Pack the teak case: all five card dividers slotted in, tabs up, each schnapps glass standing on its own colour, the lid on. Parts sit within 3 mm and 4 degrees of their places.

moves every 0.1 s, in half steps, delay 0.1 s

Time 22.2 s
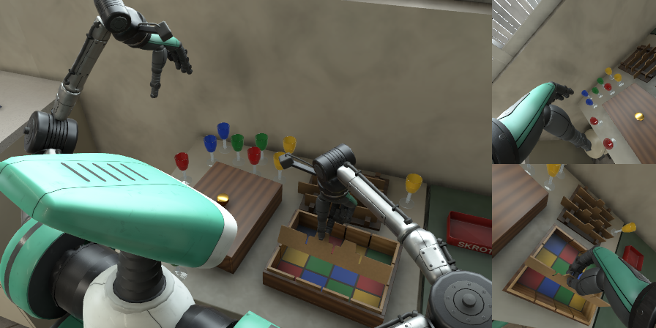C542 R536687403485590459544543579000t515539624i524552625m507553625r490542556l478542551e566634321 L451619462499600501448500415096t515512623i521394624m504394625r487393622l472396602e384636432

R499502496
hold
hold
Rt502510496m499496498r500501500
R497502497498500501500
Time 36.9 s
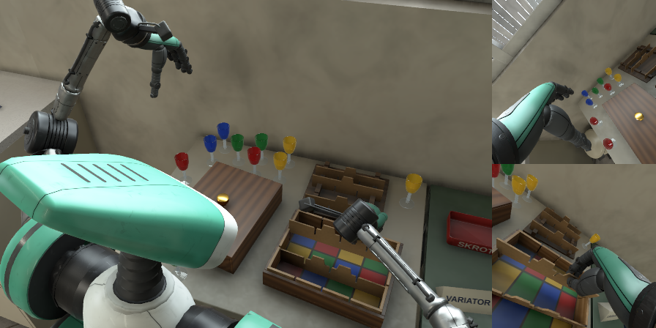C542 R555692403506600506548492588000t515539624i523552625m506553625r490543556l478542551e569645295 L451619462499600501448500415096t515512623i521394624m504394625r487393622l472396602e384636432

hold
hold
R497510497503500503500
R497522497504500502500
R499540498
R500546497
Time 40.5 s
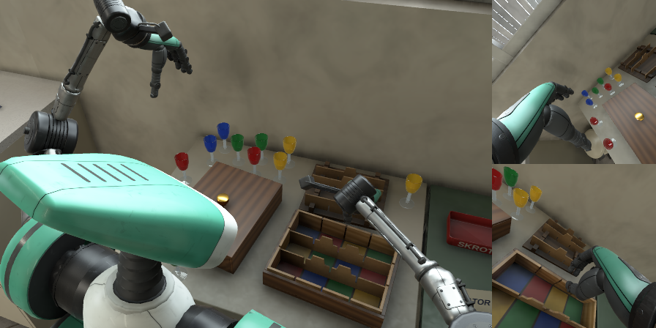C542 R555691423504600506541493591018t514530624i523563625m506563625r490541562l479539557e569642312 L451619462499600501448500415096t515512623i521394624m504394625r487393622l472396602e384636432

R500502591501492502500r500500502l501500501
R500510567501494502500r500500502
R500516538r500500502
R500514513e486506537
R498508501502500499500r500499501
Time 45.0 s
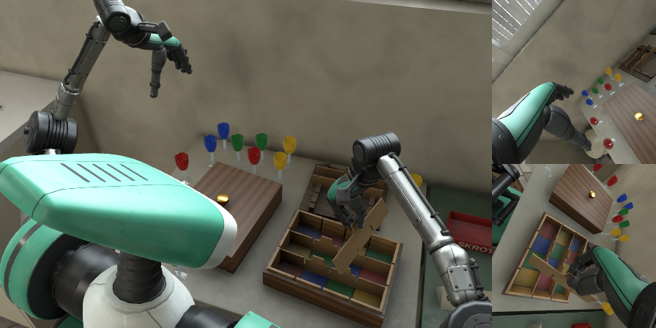C542 R551675398541589482431543558000t515539624i523553625m506552625r490542556l478542551e568637312 L451619462499600501448500415096t515512623i521394624m504394625r487393622l472396602e384636432

R498556494482478497500
R497538497489486499500
R497522497
R497512497497496500500
hold
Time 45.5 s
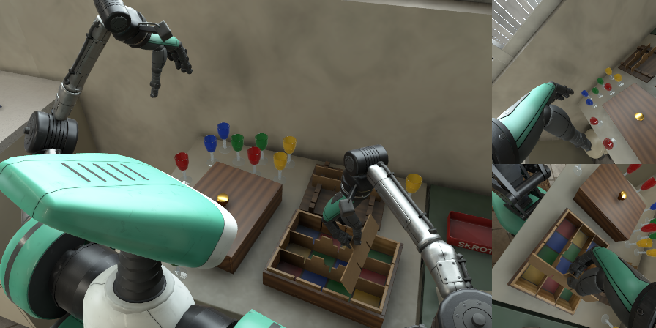C542 R551686396547586477424552539000t515539624i523553625m506552625r490542556l478542551e568639317 L451619462499600501448500415096t515512623i521394624m504394625r487393622l472396602e384636432

R499502498
hold
hold
hold
R499506498500498503500
R497512500498494507500
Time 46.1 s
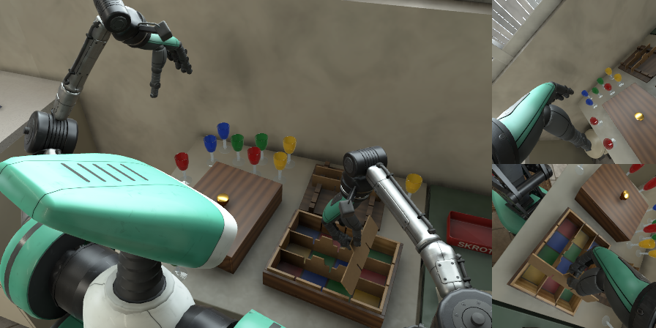C542 R551687396547585477423552538000t515539624i523553625m506552625r490542556l478542551e568639317 L451619462499600501448500415096t515512623i521394624m504394625r487393622l472396602e384636432

R497514500496492508500
R497512500498494507500
R496512498498496504500
R496512498
R494512499
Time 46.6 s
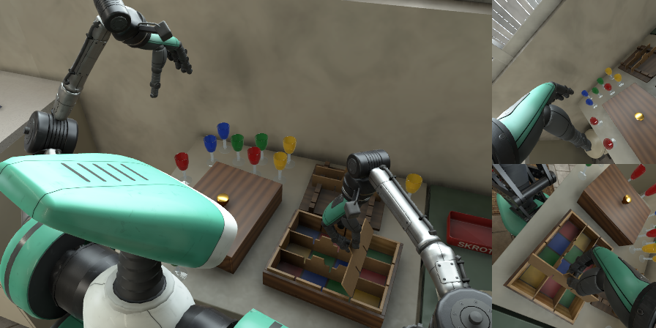C542 R551690397543587477419549533000t515539624i523553625m506552625r490542556l478542551e568641318 L451619462499600501448500415096t515512623i521394624m504394625r487393622l472396602e384636432

R494512499
R496510498
R497508497
R497506497503500503500
R499506496504500507500
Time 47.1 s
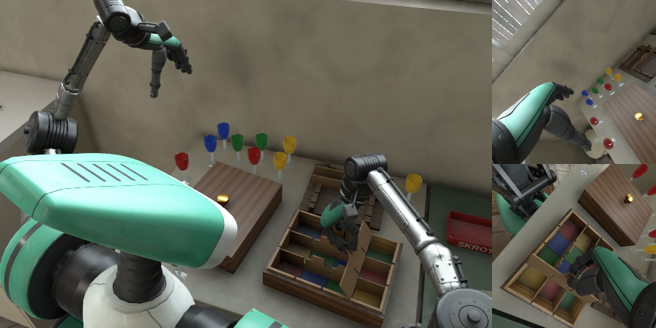C542 R550693397543587478419549533000t515539624i523553625m506552625r490542556l478542551e568642319 L451619462499600501448500415096t515512623i521394624m504394625r487393622l472396602e384636432

R508500494510500518500
R517496489516500529500
R524494485518502534500
R526496484518500537500
R527500483518500537500e504522476
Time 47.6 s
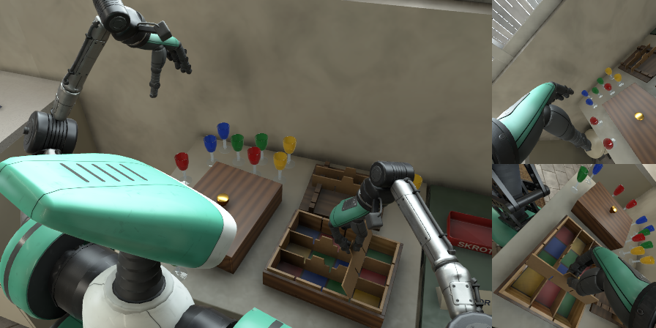C542 R552691396524596487411527537000t515539624i523553625m506552625r490542556l478542551e570645312 L451619462499600501448500415096t515512623i521394624m504394625r487393622l472396602e384636432

R529504484518500537500e502518480
R529506484516500536500e502522493
R524506485517500533500
R514506489511500522500
hold
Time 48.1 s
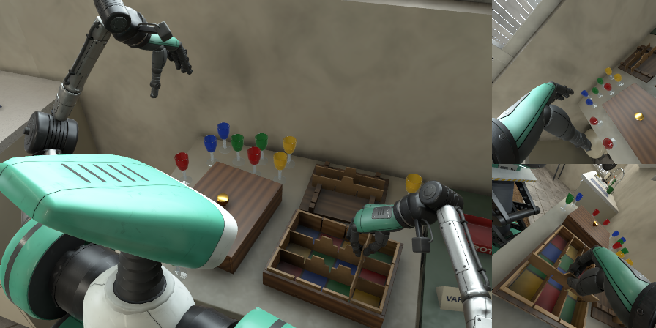C542 R557692393494600502408494538000t515539624i523553625m506552626r490542556l478542551e571651302 L451619462499600501448500415096t515512623i521394624m504394625r487393622l472396602e384637432

R497498497501500502500
R497500497501500502500
hold
hold
hold
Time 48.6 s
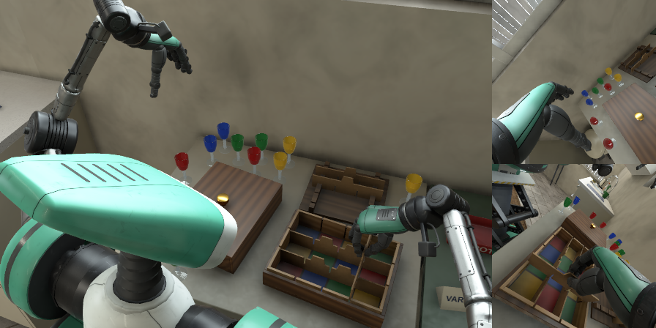C542 R558692393492600503408491538000t515539624i523553625m506552626r490542556l478542551e570651301 L451619462499600501448500415096t515512623i521394624m504394625r487393622l472396602e384636432

hold
R499510496503500500500
R501524494504500502500
R501542494
R500550497
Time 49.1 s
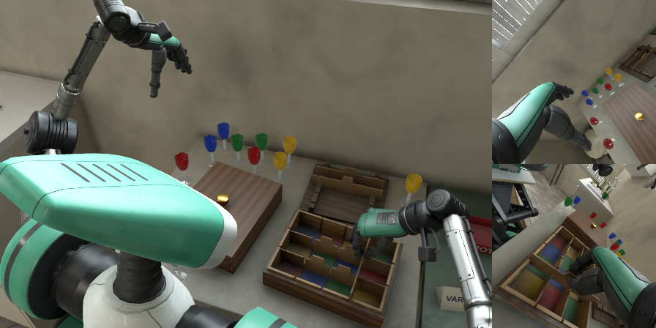C542 R558695393491599504408490538000t515539624i523554625m507552626r490542556l478542551e570652300 L451619462499600501448500415096t515512623i521394624m504394625r487393622l472396602e384636432

R501546502t499508498m499494497r500501500
R500532500
R499518498
R497512497
R497508497
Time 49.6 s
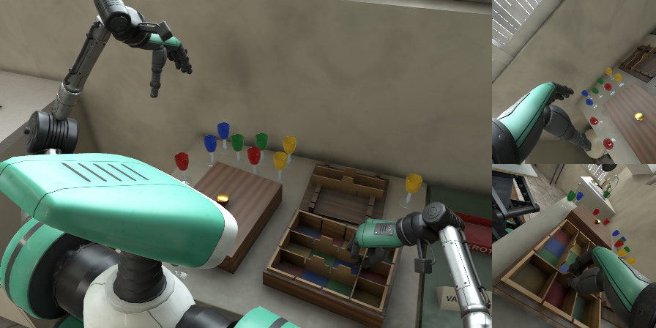C542 R558703393491599504408490538000t515539624i523553625m506552626r490543556l478542551e570655300 L451619462499600501448500415096t515512623i521394624m504394625r487393622l472396602e384636432

R499510496
hold
R499508496
hold
hold
R497502497
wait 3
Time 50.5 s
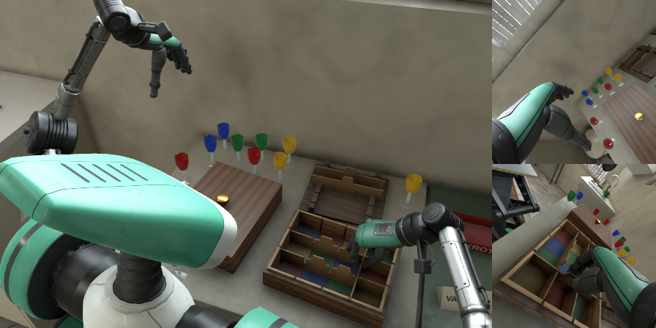C542 R558703393491599504408490538000t515539624i523553625m506552625r490543556l478542551e570655300 L451619462499600501448500415096t515512623i521394624m504394625r487393622l472396602e384636432

R497502497t499508497
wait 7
R499504496t499506498i500497499m500495498
R499508496500502500500t500502499i500499499m500498499
Rt500499500i500501500m500501500
R499504496t500499500i500502500
R499482496t500498500i500502500m500502500
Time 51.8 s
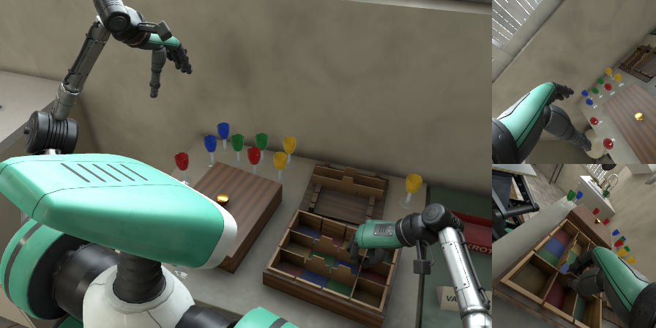C542 R558704393491599504408490539000t515538624i524554625m506552625r490543556l478542551e570655300 L451619462499600501448500415096t515512623i521394624m504394625r487393622l472396602e384636432

R497456497t500498500i500503500m500503500
R497428500500512500500t500495500i500506500m500506500r500500501l500500501
R497416500500526500500t500494500i500508500m500509500r500498504l500498504
R498414507499536498500i500506500r500499503l500499503
R498422517499538498500r500498506l500499504
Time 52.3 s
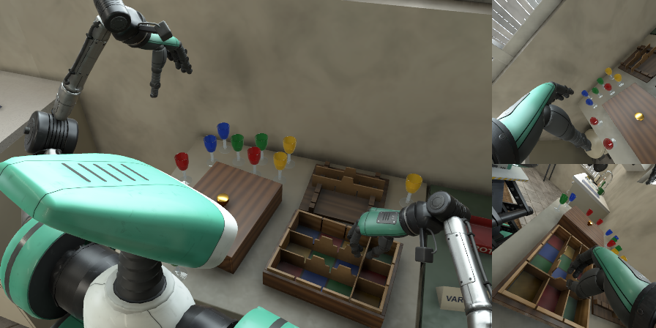C542 R558689393492600505413490549014t515532624i524561625m506561626r490542558l478541553e570652297 L451619462499600501448500415096t515512623i521394624m504394625r487393622l472396602e384636432

R498434533497540500500r500499505e501474533
R499446542497540500500r500500504l501498504
R500456554500540500500r500500502l501498503
R501466564500538500500r500500502l501499503
R502478576502538499500
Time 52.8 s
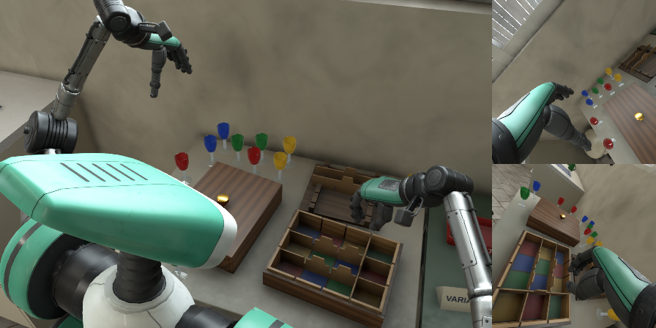C542 R558675403494600505433492574018t515531624i524563625m506563626r490541564l479539558e570647300 L451619462499600501448500415096t515512623i521394624m504394625r487393622l472396602e384636432

R503488586500538497500r500500502
R504496593500540497500l500500501
R505498597502540499500e485480595
R503500598502540499500e479480600
R505500597502540499500e471478604
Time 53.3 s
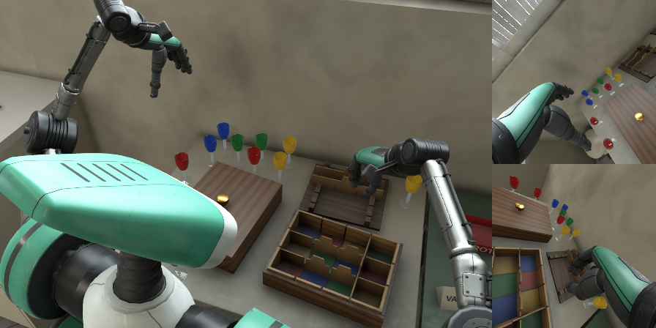C542 R560672425497600507461493592018t515530624i524563625m506563626r490541566l479539560e569642315 L451619462499600501448500415096t515512623i521394624m504394625r487393622l472396602e384636432

R503502596502538499500
R502504591502538499500
R500518582502540499500
R501526574503540497500
R501544558503540497500
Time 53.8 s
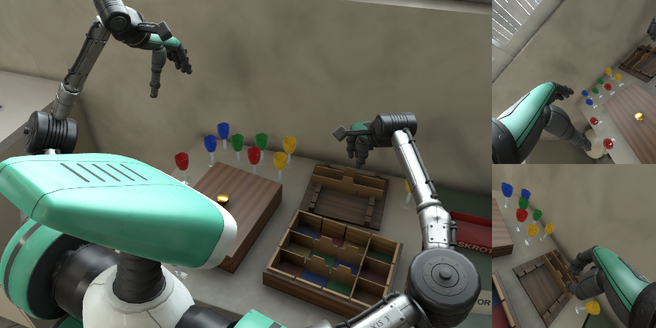C542 R561672450500600507495493600018t515530624i524563625m506564626r490541566l479539560e562637335 L451619462499600501448500415096t515512623i521394624m504394625r487393622l472396602e384636432

R501556546503540497500
R501572530503538500500e469518557
R500578518503536500500
R498570507502528499500
R497552500502518499500
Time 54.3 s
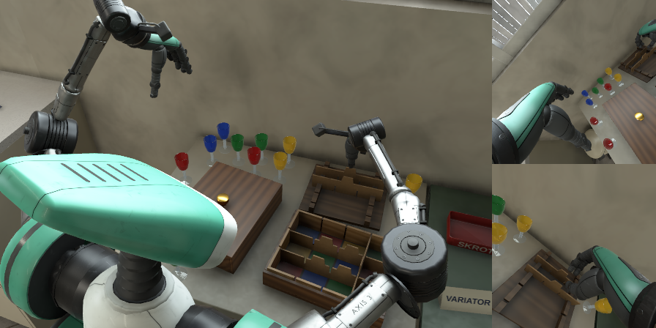C542 R563686461504600509528491596018t515530624i524563625m506564626r490541566l479539560e556637345 L451619462499600501448500415096t515512623i521394624m504394625r487393622l472396602e384636432

R498530494
R498512494500504500500
hold
R498502494
R498502494
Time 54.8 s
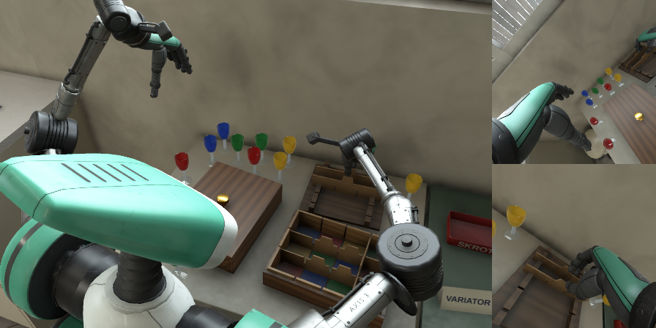C542 R562693462505599509536490593018t515530624i524563625m506564626r490541566l479539560e556639346 L451619462499600501448500415096t515512623i521394624m504394625r487393622l472396602e384636432

hold
R498504494
R498518494
R498536494t500502500i500498500m500497499
R498544494t500504500i500496500m500494499
R499542496i500496500m500495500
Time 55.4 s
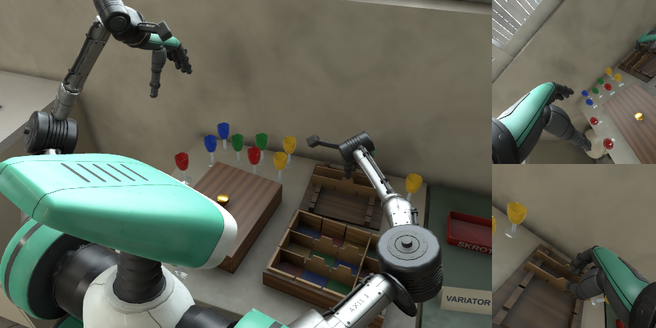C542 R563698462505600509536490593016t515531624i524562625m506562625r490541566l479539560e556641346 L451619462499600501448500415096t515512623i521394624m504394625r487393622l472396602e384636432

R498526494t500504500i500496500m500496500
Rt500504500i500495500m500496500
Rm500495500
Rt500504500i500495500
Rt500504500i500495500m500495500
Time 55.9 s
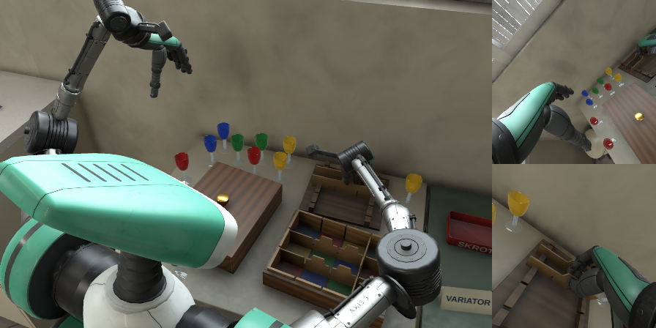C542 R563702462505599509536490593003t515537624i524556625m506555625r490541566l479539560e556643347 L451619462499600501448500415096t515512623i521394624m504394625r487393622l472396602e384636432

Rt500504500i500495500
Rt500502499i499499499m500498499
R496498495t501507497i499498498m500498498r500500498l500500498
R496480495t501510496i499498498m500497497r500500497l501500497e483502524
R496454495
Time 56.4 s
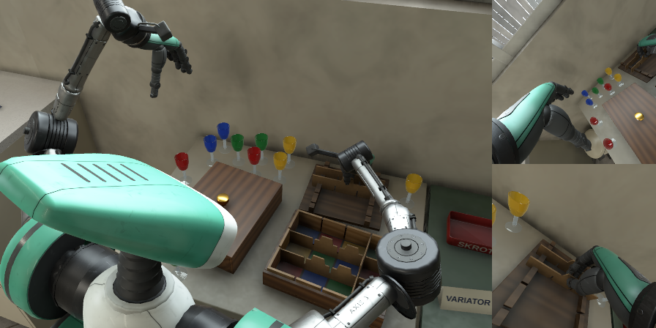C542 R563702462505600509536490593000t515538624i523553625m506553625r490541566l479539559e556643347 L451619462499600501448500415096t515512623i521394624m504394625r487393622l472396602e384636432

R496430495498490494500i499496499m499495498r500500497l501501497
R495420494494478492500r500500497
R491420489491470489500l500500498
R489422483490466488500r499500497l500500498
R486432473489464486500e483484517
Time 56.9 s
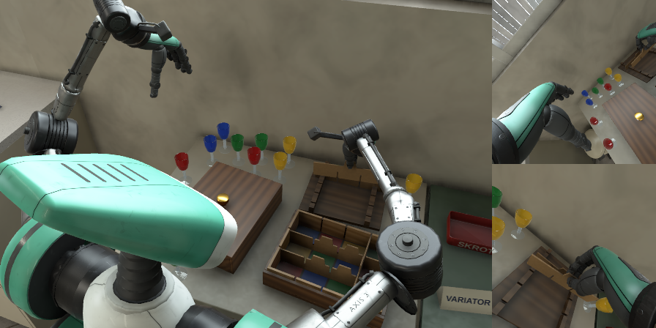C542 R562686461508599506524492597000t515539624i523553625m506553625r491541561l479540555e555637346 L451619462499600501448500415096t515512623i521394624m504394625r487393622l472396602e384636432

R482440463487462487500r500500497l500501498e486484511
R476452452487462487500e494490505
R473466445484462487500
R470478434483464488500r500501498l500501498
R466490424484464490500
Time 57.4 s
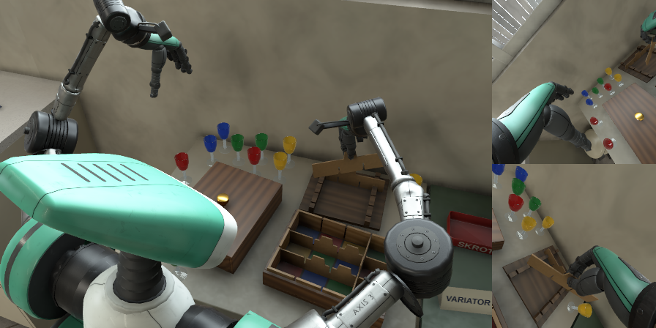C542 R558671452519598499491503600000t515539624i523553625m506553625r490540558l479540553e556631341 L451619462499600501448500415096t515512623i521394624m504394625r487393622l472396602e384636432

R464496418482464491500
R461502415482464491500r499501499
R460502414480464491500e508500481
R461504411478464492500
R462504412478466492500
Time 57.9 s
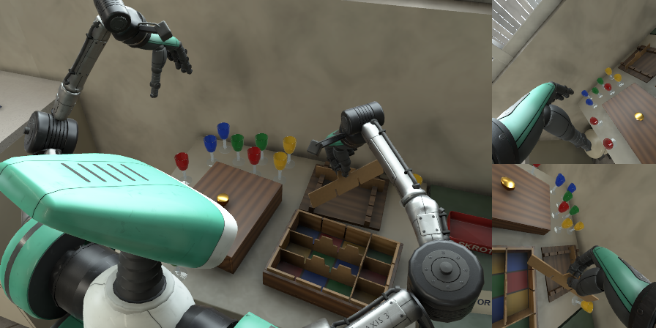C542 R550670433529596492461519590000t515539624i523553625m506553625r490542556l478541551e562630331 L451619462499600501448500415096t515512623i521394624m504394625r487393622l472396602e384636432

R462506412479466494500
R462508415478466495500e503504495
R464514421475466495500e500500500
R468526433475466495500
R474540446475468495500
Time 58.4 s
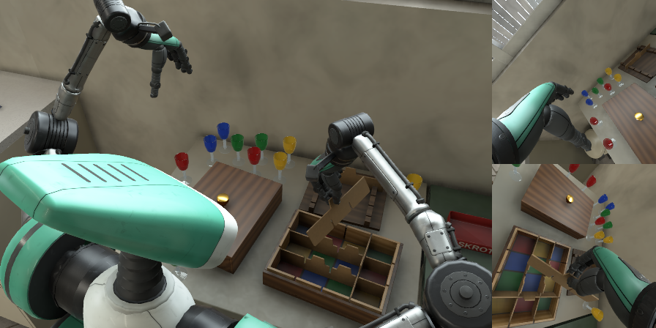C542 R540671410539591484436539566000t515539624i523553625m506553625r490542556l478541551e564629322 L451619462499600501448500415096t515512623i521394624m504394625r487393622l472396602e384636432

R482558463473468496500
R488568476476470496500
R493562488480478498500
R496544493489486499500
R497524497494494499500
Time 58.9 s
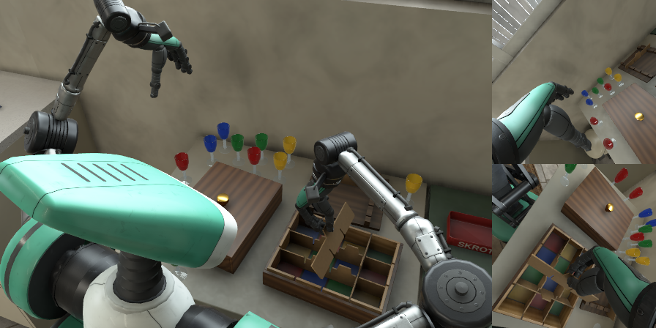C542 R537684403546586478425551542000t515539624i523553625m506553625r490542556l478541551e564633326 L451619462499600501448500415096t515512623i521394624m504394625r487393622l472396602e384636432

R499514498
R499506498500500500500
hold
hold
R499506498500498503500
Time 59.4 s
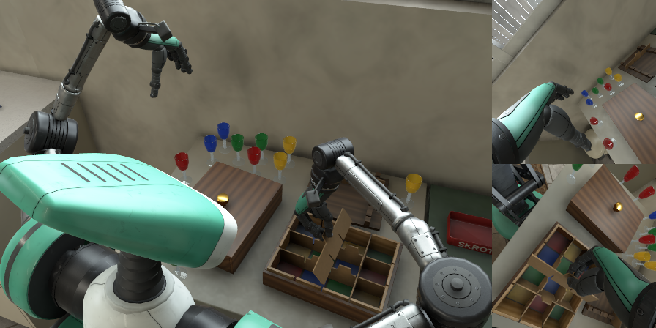C542 R537687403547585477423552538000t515539624i523553625m506553625r490542556l478541551e564635327 L451619462499600501448500415096t515512623i521394624m504394625r487393622l472396602e384636432

R499510498501494507500
R499512498500494510500e497508515
R499510498500496510500t500508497r500501500e497508515
R497510500
R496512498
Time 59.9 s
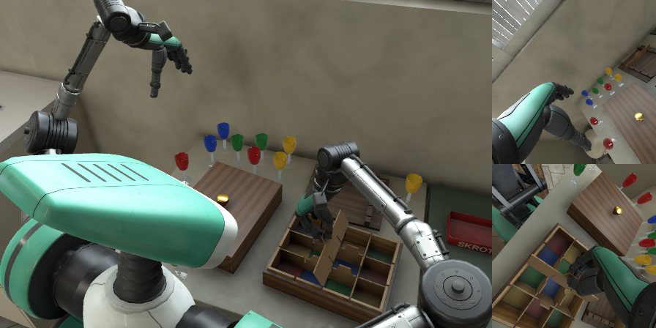C542 R537690403542588479419547535000t515539624i523553625m506553625r490542556l478541551e565635326 L451619462499600501448500415096t515512623i521394624m504394625r487393622l472396602e384636432

R494512499
R496512498
R496510498
R496508498
R496506498501498502500
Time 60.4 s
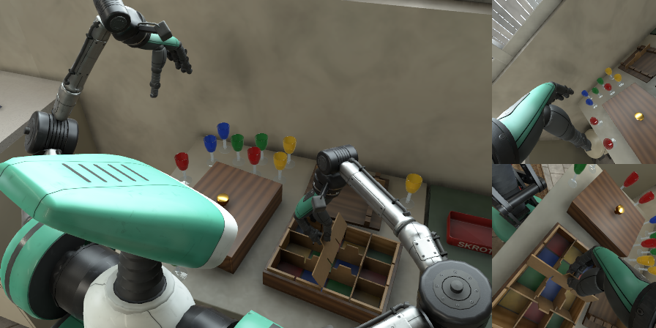C542 R536692404542588479419547535000t515539624i523553625m506553625r490543556l478541551e565637327 L451619462499600501448500415096t515512623i521394624m504394625r487393622l472396602e384637432

R500504497504498507500
R509500492510500518500
R517496489516502529500
R524494485518500534500
R527496483518500537500
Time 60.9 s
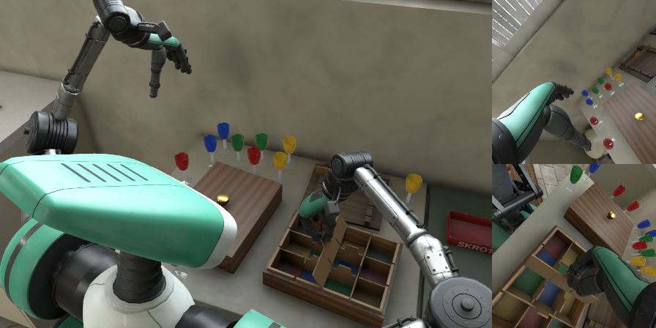C542 R537692403529595486413532538000t515539623i523553625m506553625r490543556l478541551e567640322 L451619462499600501448500415096t515512623i521394624m504394625r487393622l472396602e384637432

R529500484518500537500
R529504484518500537500
R529508484516500536500e505530478
R524506485515500531500
R515504490509500521500
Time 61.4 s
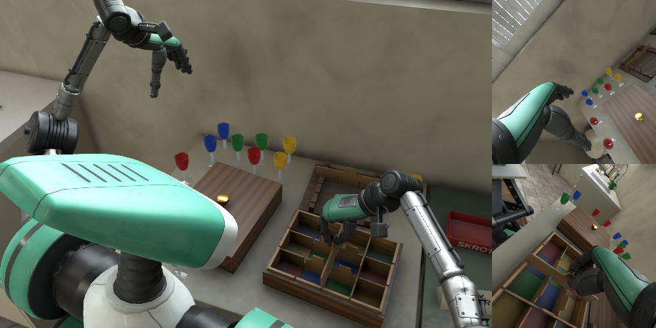C542 R543692400495600502408495540000t515539623i523553625m506553625r490543556l478541551e570649306 L451619462499600501448500415096t515512623i521394624m504394625r487393622l472396602e384636432

R505502493506500511500
hold
hold
R499502496498500501500
hold
